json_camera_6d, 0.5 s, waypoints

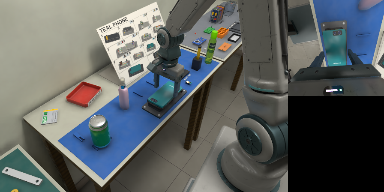R 86 -26 874, 0 75 66, -78 -41 47, 78. Base. Camera 1359, 0 -75 -67
{"arm": {"position": [0.086, -0.026, 0.874], "rotation": [-0.626, 0.520, -0.581, -0.780, -0.414, 0.470], "gripper": 0.078}, "base": [0.000, 0.000, 0.000]}

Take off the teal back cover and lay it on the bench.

{"arm": {"position": [0.086, -0.016, 0.884], "rotation": [-0.626, 0.519, -0.581, -0.780, -0.414, 0.470], "gripper": 0.078}, "base": [0.000, 0.000, 0.000]}
